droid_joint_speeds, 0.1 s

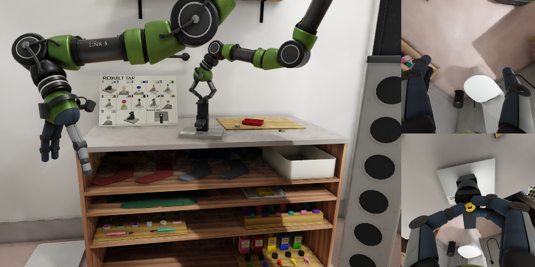R joints 0 16 83 16 -63 156, 632 -195 171, -1 0 -100, -93 -36 1, 8, tips 0 -12 128, 12 13 128, -12 13 130. L joints 41 32 51 -27 -114 -45, 442 593 129, 0 0 -100, -100 0 0, 126, tips 0 75 145, 12 -74 147, -12 -74 147. Torso joints 782. Base. Camera -142 906 344, 56 -79 -24, -81 -58 1

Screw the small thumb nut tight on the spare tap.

[0.14, 0.10, -0.15, 0.83, -0.33, -1.40, 0.94, 0.000, -0.022, 0.011, 0.000, 0.030, 0.010, 0.000, 0.030, 0.010, 0.00, 0.00, 0.01, 0.00, 0.00, 0.00, 0.00, 0.000, 0.000, 0.000, 0.000, 0.000, 0.000, 0.000, 0.000, 0.000, 0.000, 0.000, 0.000, 0.00]
